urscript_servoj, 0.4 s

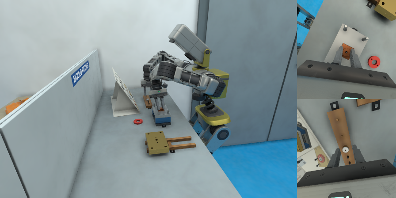R joints 120 62 -120 125 -81 79 -30, 355 -243 72, 0 0 -100, -100 1 0, 39. L joints 113 8 -109 107 -65 93 15, 314 58 85, -10 41 -91, 97 25 0, 23. Torso joints 356. Base. Camera 524 1054 568, -12 -92 -38, -99 14 -3
servoj([2.0986, 1.0742, -2.1016, 2.1836, -1.4079, 1.3867, -0.5292]) # right
rq_move(165) # right
servoj([1.9767, 0.1389, -1.9094, 1.8716, -1.1288, 1.6229, 0.2693]) # left
rq_move(202) # left
set_torso([0.356])
set_base([0.000, 0.000, 0.0000])

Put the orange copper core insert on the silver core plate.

servoj([1.9767, 0.1399, -1.9101, 1.8719, -1.1264, 1.6214, 0.2767]) # left
rq_move(167) # left
set_base([0.000, 0.000, 0.0002])
